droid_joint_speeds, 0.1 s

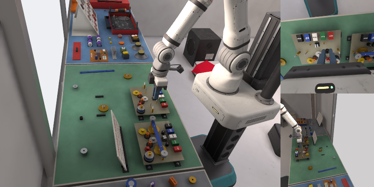R joints 3 19 133 0 29 8, 431 -18 88, -1 0 -100, 18 98 0, 12. Torso joints 531. Base. Camera 852 659 730, -35 -69 -63, -92 37 10

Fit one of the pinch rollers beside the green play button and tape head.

[0.07, 0.09, 0.11, -0.01, -0.21, -0.06, 1.00, 0.000, 0.000, 0.000, 0.00]
